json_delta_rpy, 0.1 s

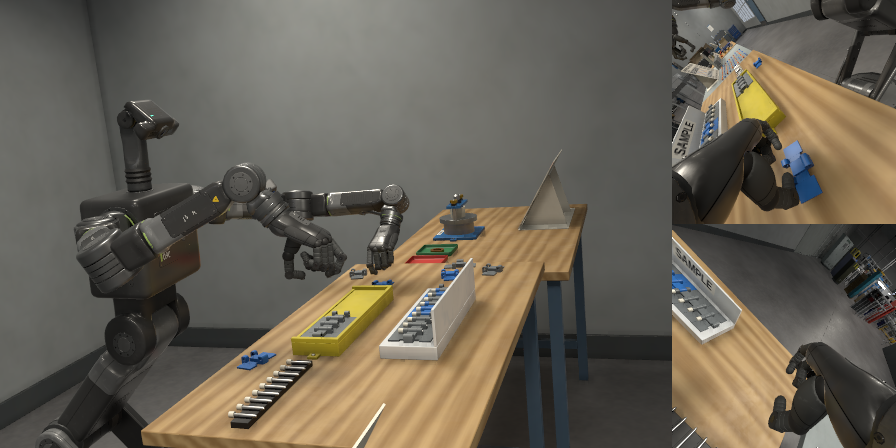R 601 -400 231, 0 0 -100, 99 17 0, 21, tips 17 22 106, 17 73 107, 6 44 74, -10 40 66, -22 39 60. L 518 355 41, 0 0 -100, 23 97 0, 23, tips 16 -21 107, 16 -73 108, 7 -44 74, -10 -40 66, -21 -39 59. Base. Camera 1077 -1671 580, -31 93 -18, 95 30 -11

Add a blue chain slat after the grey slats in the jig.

{"right": {"grip": 0.23}, "left": {"position": {"x": -0.1, "y": -0.1, "z": -10.0}}}
